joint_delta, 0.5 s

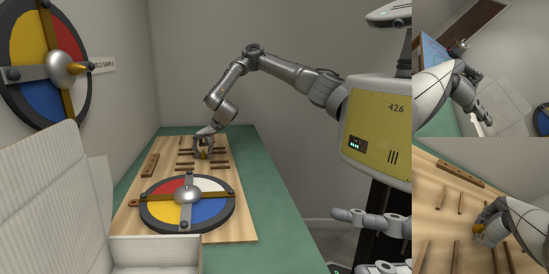R joints 105 94 -124 120 -126 61 -80, 503 -462 26, 0 -1 -100, 75 -66 1, 23, tips 15 30 134, 25 69 136, 6 69 135, -11 44 68. L joints 5 29 26 144 -152 59 -81, 538 296 250, 81 -59 2, -58 -81 -9, 104, tips 9 10 133, 25 -112 135, 6 -113 135, -11 -113 131. Torso joints 652. Base. Camera 747 447 452, -26 -90 -34, -96 29 -4

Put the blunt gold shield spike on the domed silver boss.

R513512505502515509480485t500507499i499497499m500497499r500501495 B500500500
